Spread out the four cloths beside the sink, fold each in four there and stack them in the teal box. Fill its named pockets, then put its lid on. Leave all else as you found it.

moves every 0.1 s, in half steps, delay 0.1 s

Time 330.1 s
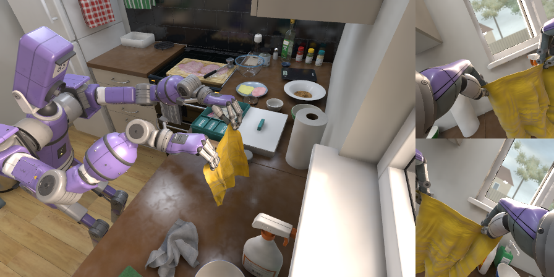C541 R502622367565575489569435468000t513546623i522550625m502549626r488547622e389633355 L519622404546574450431565532000t513456624i522451625m504451625r487453622e427633480

R492536503 L494536503
R477536509e485526478 L479538509500500498500e502534540
R469538512e480528475 L469538512e499540549
R466536515e482526476 L464536517
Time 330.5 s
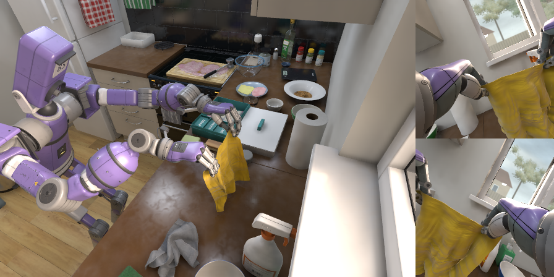C541 R500630368567573488568433469000t513546623i522550625m502549626r488547622e388639353 L517630405549572450433567531000t513456624i522451625m504451625r487453622e428639483

R466534517502500502500 L464534517501500504500
R464528517503500504500 L464530517
R464528517 L464528515503502504500
R464530515501500504500 L464528515503502504500
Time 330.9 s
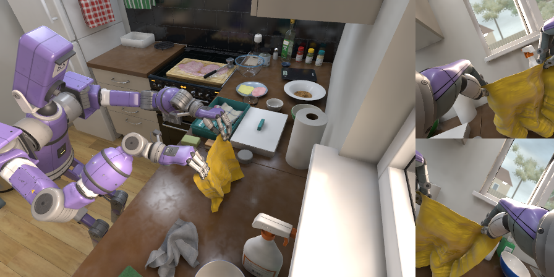C541 R492637371566574489568434468000t513546623i522550625m502549626r488547622e384645348 L510637409547573450432566531000t513456624i522451625m504451625r487453622e426648493

R464530515503500504500 L464530515501500504500
R464530515 L464532515501500504500
R466532515501500504500 L466532517
R468534515 L466532517502500502500
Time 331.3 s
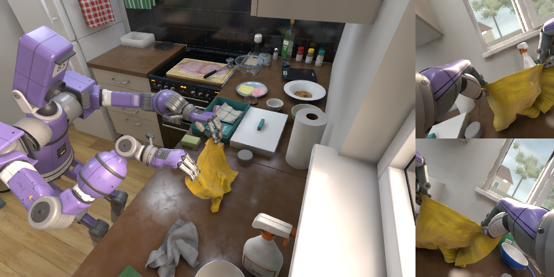C541 R484644375565576490570436468000t513546623i522550625m502549626r488547622e380650345 L501644412545574451430564532000t513456624i522450625m504451625r487453622e424654500

R468534515500500502500e484516488 L468532515
R468534515e484514488 L467534513500500502500
R468534515502500502500 L467536513501502504500
R466534515503500504500 L468534515
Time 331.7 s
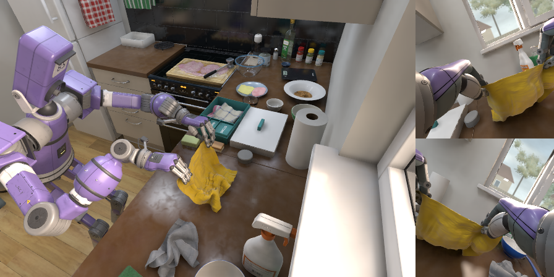C541 R477651378564576490570437467000t513546623i522550625m502549626r488547622e376654343 L494651416544575451429563532000t513456624i522450625m504451625r487453622e421660506

R466534515 L468532515500500502500
R466534515500500502500 L466534515e484516529
R468532517500500502500 L466534515503500504500e484512531
R468532517501500504500 L466534517
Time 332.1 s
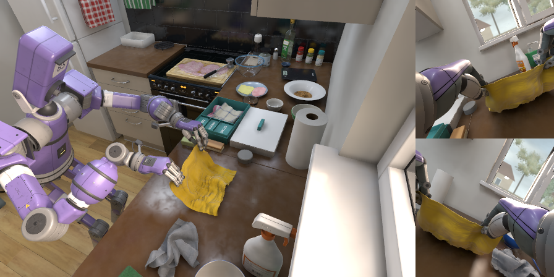C541 R470658381562578491572439467000t513546623i522550625m502549626r488547622e373659341 L487658419543576451429562533000t513456624i522450625m504451625r487453622e417665512

R466532515 L466534517
R466534515 L466532515500500502500
R466534515502500502500e485514494 L466532515
R466534517503500504500 L466534513501500504500
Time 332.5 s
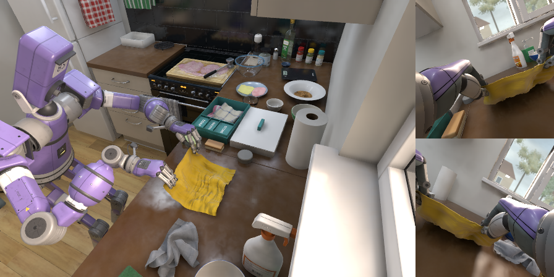C541 R462666385561579491572440467000t513546623i522550625m502549626r488547622e370664340 L480666422542577452427560533000t513456624i522450625m504451625r487453622e413669518

R466532515 L466532515
R466532515500500502500 L466532515502500502500
R468530515500500502500 L468530515502500502500
R468532515 L468530515
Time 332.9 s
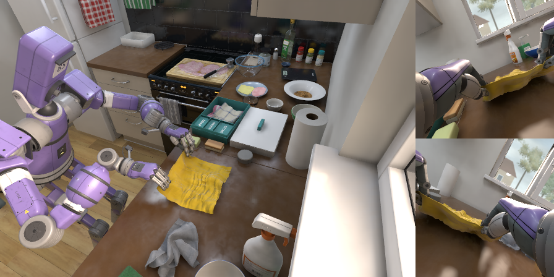C541 R455672388560580492573441466000t513546623i522550625m502549626r488547622e367667339 L472673426541578453427559534000t513456624i522450625m504451626r487453622e408672523

R470530514500500502500 L470528514500500502500
R473522512 L473524512
R479518509500500502500 L479520509500500502500
R485514506 L485514506
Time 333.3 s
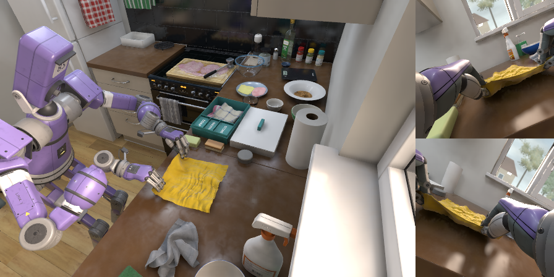C541 R449678391559580492574442466000t513546623i522550625m502549626r488547622e364672340 L466678428540579453426558534000t513456624i522450625m504451626r487453622e403675527

R491510505 L491510505
R494506503 L494506503
hold
R500500500
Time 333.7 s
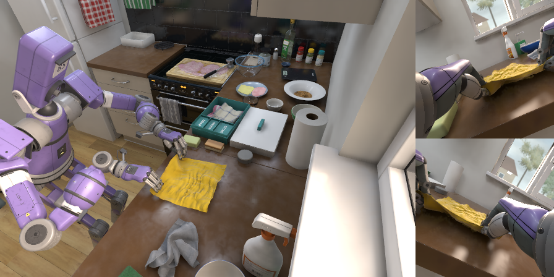C541 R447680392559581492574442466000t513546623i522550625m502549626r488547622e363673340 L464680429540579453426558534000t513456624i522450625m504451626r487453622e401676529

hold
Rt507532481i496477488 Lt507464479i496523488m501512493
Rt505521489i497486493m502494495r499505501 Lt505476487i497514493m501505496r500495500
Rt503498499i500503499m502508499r500511500 Lt503500497i499496499m500493499r500490500
Rt501481501i498516500m501518500r499519500 Lt501517501i499484501m499482500r499481500
Rt500476502i495519501m500519500r500515500 Lt501521501i496483500m499483500r500486500
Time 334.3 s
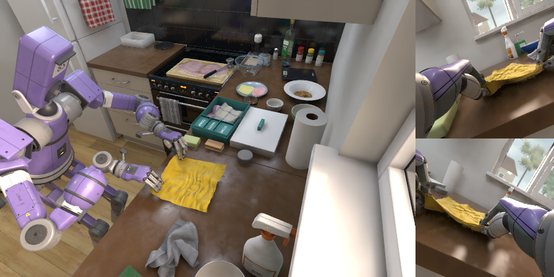C541 R447680392559581492574442466000t515547622i527550625m502551626r487551622e363673340 L464680429540579453426558534000t514456623i525450625m505448626r487448622e401676529

Rt501475502i496518499m501514499r500509500 Lt501521502i497483500m500487500r501491499
Rt500491501i498507500m501505500r501505500 Lt500508501i498492500m500495500r501495500
Rt500499501i499501500m501500500 Lt500501500i499497500m500499500
Rt500503500 Li500501500m500501500
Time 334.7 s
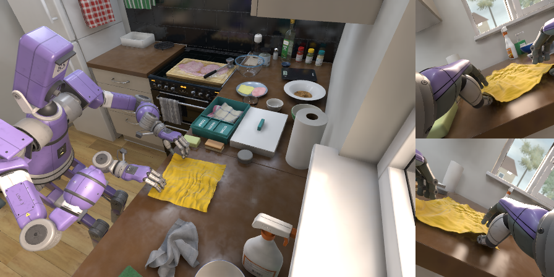C541 R447680392559581492574442466033t515522624i521570625m504570625r487567622e363673340 L464680429540579453426558534031t515477624i521430625m504431625r488434621e401676529

Rr500501500
hold
hold
R490500503t500498500i500502500m500502500r500502500e500494498 L490500503t500501500i500499500m500498500r500498500
R479500509 L479498509
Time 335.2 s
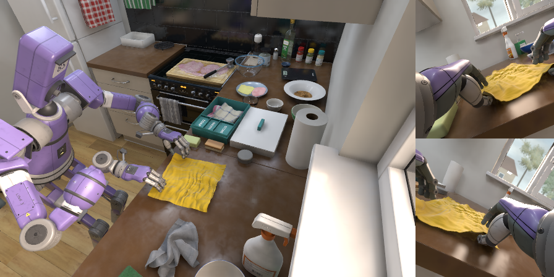C541 R447680392559581492574442466029t515525624i521569626m504569625r488569622e363673340 L464680429540579453426558534029t515475624i521431625m504432625r488432622e401676529

R470496514 L468498515
R466496515 L466496515e487488524
R475488512500500502500 L475486512502500502500e499482518
R489476506501502506500 L489476506505500503500
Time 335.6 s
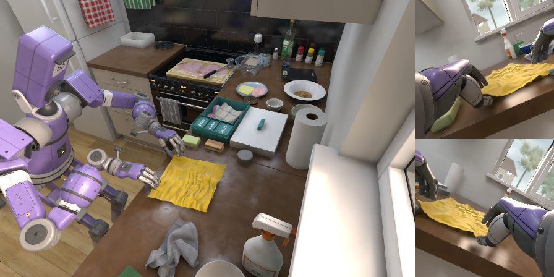C541 R440679395559581492574442466032t515523624i521571626m504571625r488571622e362673340 L457679432540579453426558534031t515476624i521430625m504430625r488430622e398675533

R500458502504502512500 L500460498509498509500
R506444499505502518500 L506444497514496514500
R511448494503502522500e542458510 L509446493514496516500
R515460492503502524500e538458509 L515458490516496516500
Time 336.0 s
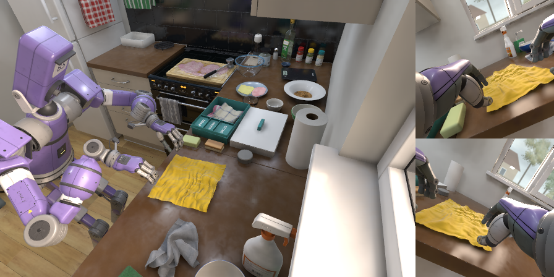C541 R440670395550586493579451464032t515523624i521571626m504571625r488571622e367670342 L457670432534585460421549536031t515476624i521430625m504430625r488430622e404669531

R526468484503502524500 L524468484519496518500
R537470476505502523500 L535470479521496517500
R546474471506500525500 L545476473521496517500
R550478467504500526500 L550478471519494518500
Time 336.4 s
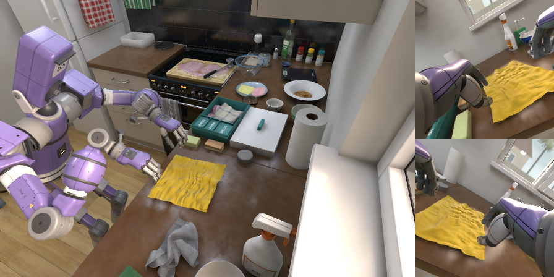C541 R446663391534594496586467461032t515523624i521571626m504571625r488571622e374662344 L463663429524593474414533540031t515476624i521430625m504430625r488430622e415662520

R550486469503500522500 L550486471519494518500
R550490471503500520500 L551490473518496516500
R549496473503500520500 L547496475516496514500
R547500477503500518500 L545500477512496512500
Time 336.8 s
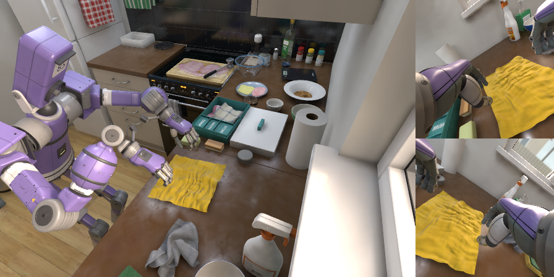C541 R456661384517599498591484461032t515523624i521571626m504571625r488571622e380655347 L473661424512599488410516540031t515476624i521430625m504430625r488430622e423654504

R546504479502498514500 L544504480512496510500
R542506480500498512500e516476514 L542506482511496508500
R536506483499498510500 L536508483509496507500
R528508486501498508500 L531508488505496505500
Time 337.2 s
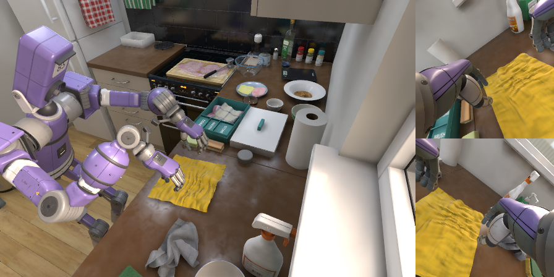C541 R465662380505600499592495462032t515523624i521571626m504571625r488571622e384650351 L482662420503600497408504538031t515476624i521430625m504430625r488430622e426648492

R521508491501498506500 L523506491502498502500
R513506494 L515504494502500502500
R506502497
hold
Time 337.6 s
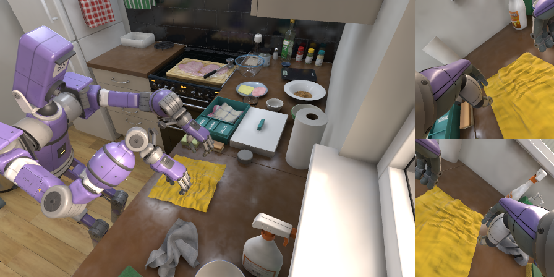C541 R469663378501600500593499463032t515523624i521571626m504571625r488571622e387648353 L486663418501600499407501537031t515476624i521430625m504430625r488430622e427646486

L500500500
hold
R500502500t500497500i500503500m500503500r500503500 L500502500t500503500i500497500m500498500r500497500
R500506502t500493500i500507500m500507500r500507500 L498506500t500508500i500492500m500493500r500492500
R500512502500498500500 L496512503t500507500e501500508
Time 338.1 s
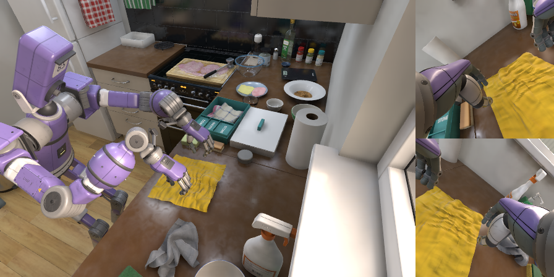C541 R469663378501600500593499463035t515522624i521572626m504572625r488572622e386648353 L486663418501600499407501537034t515478624i521429625m504428625r488428622e427646486

R498522502 L494520503500498500500
R496530503 L492528503
R497536505 L492536503
R497536505 L492538503
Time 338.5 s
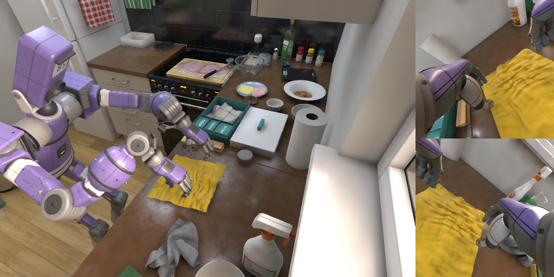C541 R469668379501600500593499463046t515516624i521577626m504577625r488578622e386650353 L485668418501600499407501537046t515483624i521422625m504423625r488422622e427648488

R496540503 L492540503
R498540500 L494540503
R498538502 L496540503
R500534502 L498536500
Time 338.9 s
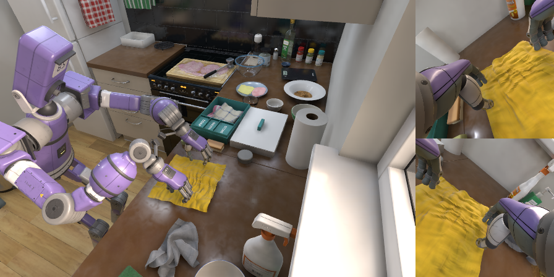C541 R468677379501600500593499463046t515516624i521577626m504577625r488578622e384656352 L484677419501600499407501537046t515483624i521422625m504423625r488422622e425653491

R500530500 L500530500
R500526500 L500524500
R500518500 L500518500
R500512500 L500510500
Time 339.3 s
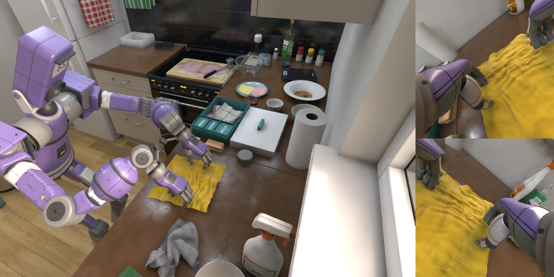C541 R468683379501600500593499463046t515516624i521577626m504577625r488578622e383659352 L484683419501600499407501537046t515483624i521422625m504423625r488422622e424657491

L500506500
hold
hold
Rt500503501i500497500m500497500r500497500 Lt500497500i500503500m500503500r500503500
Rt500505501i500495500m500495500r500495500 Lt500494500i500505500m500505500r500505500
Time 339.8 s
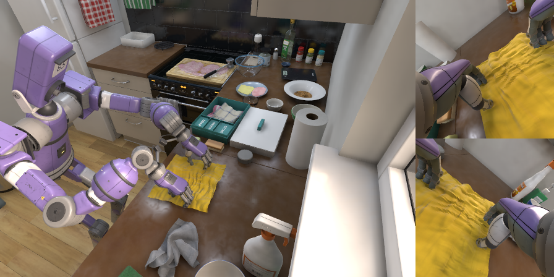C541 R468684379501600500593499463046t515516624i521577626m504577625r488578622e382660352 L484684419501600499407501537046t515483624i521422625m504423625r488422622e424657491

Rt500505500i500495500m500495500r500494500 Li500505500m500505500r500505500
Rt500506500i500494500m500495500r500494500 Li500505500m500505500r500505500
Rt500506500i500494500m500495500r500494500 Lt500496500i500505500m500505500r500506500
Ri500494500m500495500r500494500 Li500505500m500505500r500506500
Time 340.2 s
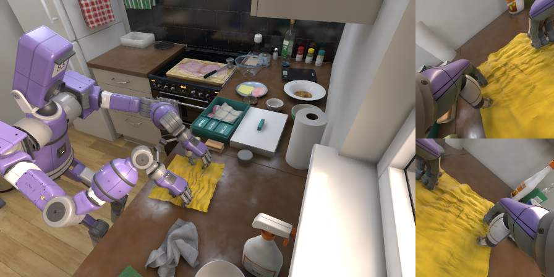C541 R468684379501600500593499463035t515521625i521571626m504571625r488570622e382660352 L483684419501600499407501537035t515479624i521428625m504429625r488428622e424657491

Rt500505500i500494500m500495500r500494500 Lt500496500i500505500m500505500r500506500
Rt500506500i500494500m500495500r500494500 Lt500496500i500505500m500505500r500506500
Rt501507500i500494500m500495500r500494500 Lt500496500i500505500m500505500r500506500
Rt501507500i500494500m500495500r500494500 Lt500495500i500506500m500505500r500506500
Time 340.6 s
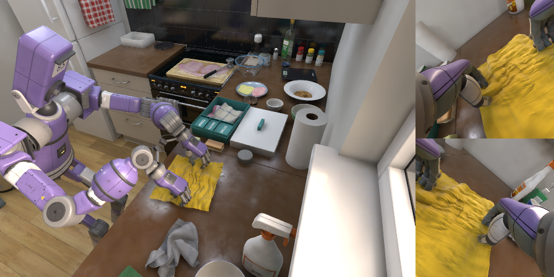C541 R468684379501600500593499463023t514526625i521563626m504565625r488563622e382660352 L483684419501600499407501537025t515475624i521434626m504435625r488436622e424657491

Rt500506500i500494500m500495500r500494500 Lt501495500i500506500m500505500r500506500
Rt500506500i500494500m500495500r500494499 Lt501495500i500506500m500505500r500506500
Rt500507500i500493500m500494500r500494499 Lt500495500i500506500m500505500r500506500
Rt500508499i500493499m500494499r500494500 Lt500495500i500506500m500505500r500506500
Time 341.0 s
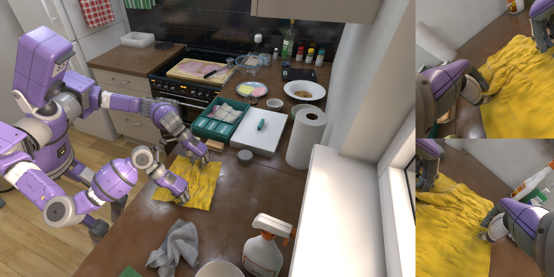C541 R468684379501600500593499463010t515532625i521556626m504559626r488555622e382660352 L484684419501600499407501537014t515470624i521441626m504441625r488443622e424657491

Rt500509499i500493499m500494500 Lt500495500i500506500m500505500r500506500
Rt500507499i500494498m500495500r500495500 Lt500495500i500507500m500505500r500506499
Rt500507500m500495500r500496500 Lt500495500i500507499m500505500r500505499
Rt500504499m500494499 Lt500494500i500506498m500505500
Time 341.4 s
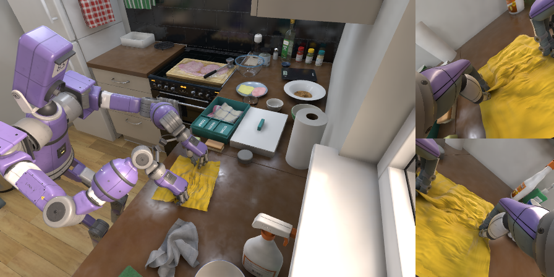C541 R468684379502600500593498463000t515538625i521550626m504553626r488549622e382660352 L484684419501600499407502537002t515465625i521448626m504447626r488451622e424657491

Rt501510497i499496499m500497499 Lt500493500m500506500
Rt503525489i499488495m501493496 Lt501490497i500506498m500503498
Rt505538480i498480490m501490493 Lt502475490i498516494m501508496
Rt505541477i497478488m501488493 Lt504462480i497524488m501512493
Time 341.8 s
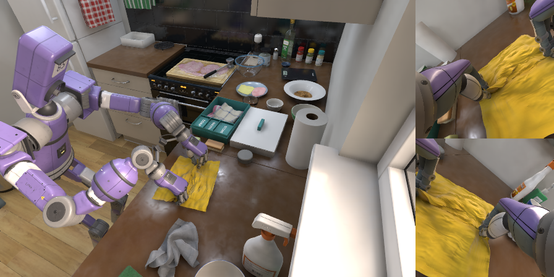C541 R468684379501600500593498463000t515542624i522547625m504551625r488547622e382660352 L484684419501600499407501537000t515464626i522449626m504450626r488453621e424657491

Ri496481490 Lt505458477i495525486m501513492
Rt507536479i497480489 Lt505460478i493524488
Li495525487
Lm501513493
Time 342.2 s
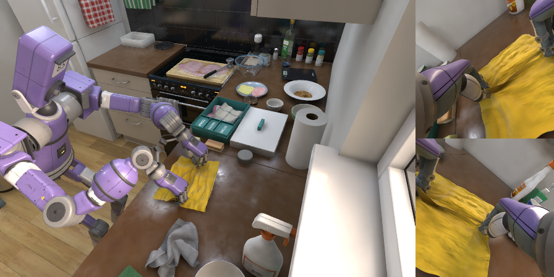C541 R468684379501600500593499463000t513547623i521547625m501551625r488547622e382660352 L484684419501600499407501537000t514462625i522450626m504450626r488453621e424657491

hold
hold
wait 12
R500498500t507528484i497484492m503491495r499502500
R500494500t504507495i500501499m502503499r499510501
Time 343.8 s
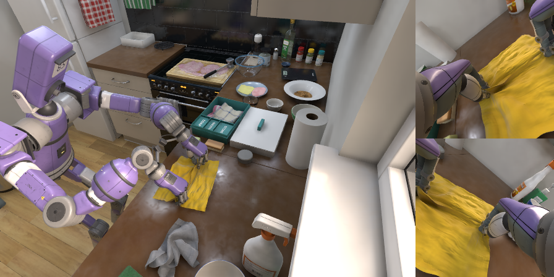C541 R468684379501600500593499463000t513547623i521547624m501551625r488547622e382660352 L484684419501600499407501537000t513461624i522450626m502450625r488453621e424657491

R502490500t502480502i501521502m501518501r498520501
R502484500t502470503i499526501m502523501r500523500
R502482500t502468502i500519500m502520499r501515499
R504484499t500483500i499513499m502511499r502510499e506482497
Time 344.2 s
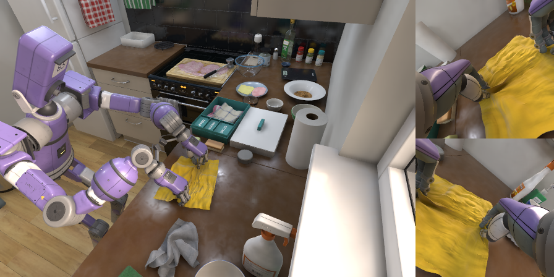C541 R468682379501600500593499463017t515533624i522564626m502566626r486565623e383659352 L484684419501600499407501537000t513461624i522450626m502450625r488453621e424657491

R506486499t500495499m501504499r501506499e506484499
R506488499m500501500r500505500
R506492501t500501500
R506494499
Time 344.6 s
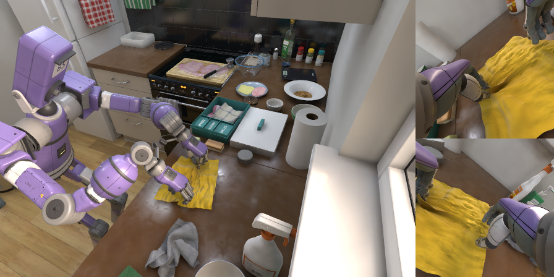C541 R469679379501600500593499463045t515516624i521576625m504577625r488576621e384656352 L484684419501600499407501537000t513461624i522450626m502450625r488453621e424657491

hold
hold
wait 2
R500502500500500502500
hold
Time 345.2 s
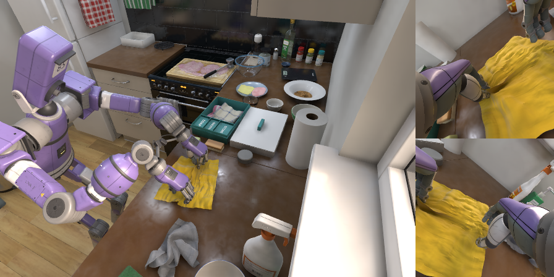C541 R470678379501600500593499463045t515517624i521577625m504577625r487577622e384656353 L484684419501600499407501537000t513461624i522450626m502450625r488453621e424657491

hold
hold
R506502499500498500500
R510504499500496500500
R514508496500494500500
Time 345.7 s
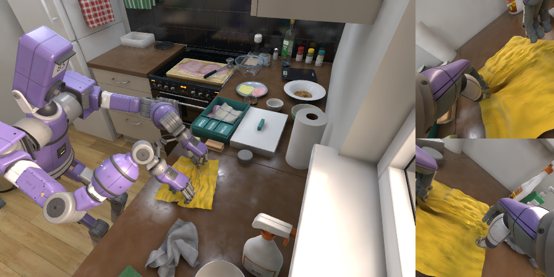C541 R470678379501600500593499464045t515517624i521577625m504577625r487577622e385655353 L484684419501600499407501537000t513461624i522450626m502450625r488453621e424657491

R516512496500494500500
R512516496500496500500
R506518499
R502518500
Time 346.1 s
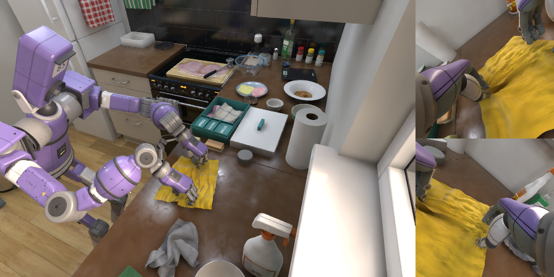C541 R472680378500600500595500467045t515517624i521577625m504577625r487577622e385656354 L484684419501600499407501537000t513461624i522450626m502450625r488453621e424657491

R500518500
R500514500
R500510500
hold
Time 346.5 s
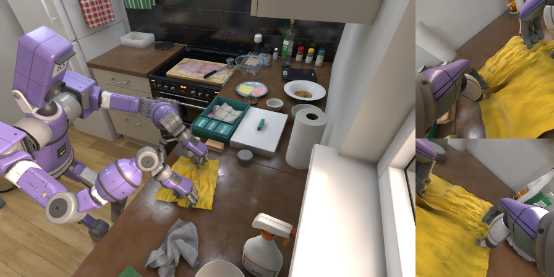C541 R473684378500600500595500468045t515517624i521577625m504577625r487577622e384658354 L484684419501600499407501537000t513461624i522450626m502450625r488453621e424657491

hold
Rt500505500i500495500m500496500r500495500
hold
Rm500496500r500495500
Rt500504500i500495500m500496500r500495500
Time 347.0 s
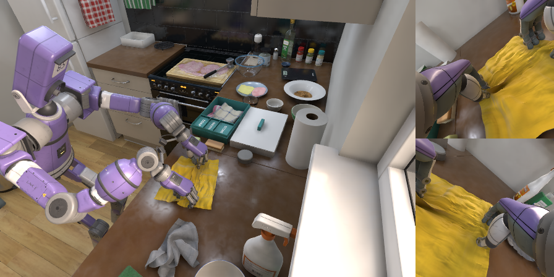C541 R473684378500600500595500468039t515519624i521573625m504574625r487573622e384658354 L484684419501600499407501537000t513461624i522450626m502450625r488453621e424657491

Rt500504500m500496500r500495500
Ri500495500m500496500r500495500
R502506500t500504500i500495500m500496500r500494500
Rt500504500i500495500m500496500r500495500
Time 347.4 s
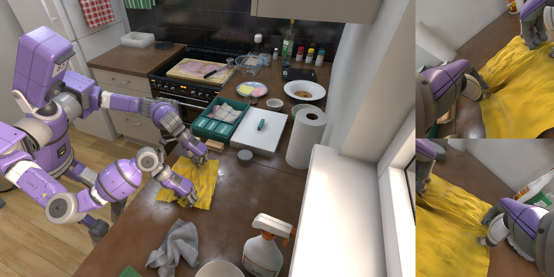C541 R473684378500600500595500468031t515522624i521568625m504569625r487568622e384658354 L484684419501600499407501537000t513461624i522450626m502450625r488453621e424657491

Rt500504500i500495500m500496500r500494500
Rt500505500i500495500m500496500r500494500
Rt500505500i500495500m500496500r500494500
Rt500505500i500495500m500496500r500494500
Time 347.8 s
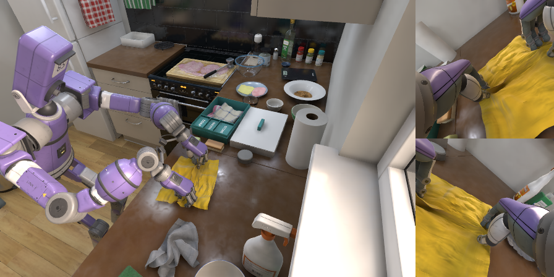C541 R473684378500600500595500468023t515525624i521562625m504564625r487560622e384658354 L483684419501600499407501537000t513461624i522450626m502450625r488453621e424657491

Rt500505500i500494500m500496501r500494500
Rt500505500i500494500m500496501r500494500
Rt501506500i500494500m500495500r500494500
Rt501506500i500494500m500494500r500494500
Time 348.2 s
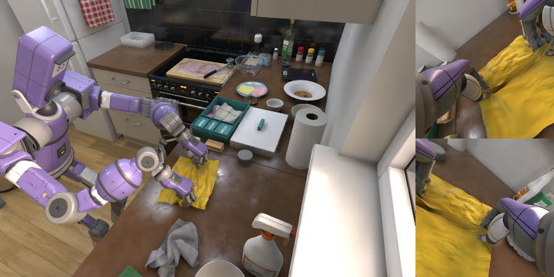C541 R473684378501600500595499468012t514530625i521556626m504559626r487553622e384658354 L484684419501600499407501537000t513461624i522450626m502450625r488453621e424657491

R500506500t500506500i500493499m500495500
Rt500508499i499493498m500495500
Rt500508499m500494499
Rt500503499m500494499
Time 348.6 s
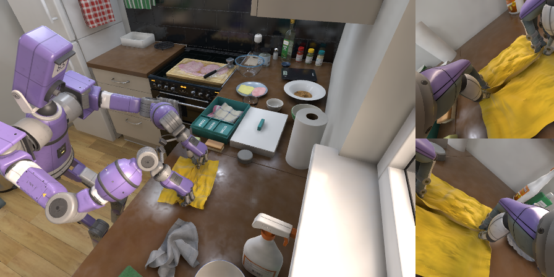C541 R473684378501600500595499468003t515533625i522550625m504554626r487547622e384658354 L483684419501600499407501537000t513461624i522450626m502450625r488453621e424657491

Rm500493499
Rt502519494i499492497m500495497
Rt504534486i498484493m501492495
Rt506545477i497478488m501490493
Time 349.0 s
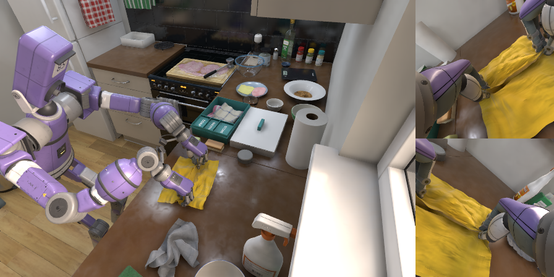C541 R473684378501600500595499468001t514533625i521547625m504551626r487547622e384658354 L484684419501600499407501537000t513461624i522450626m502450625r488453621e424657491

Rt506543478
Rm501488493
hold
Rt505542478i496476487
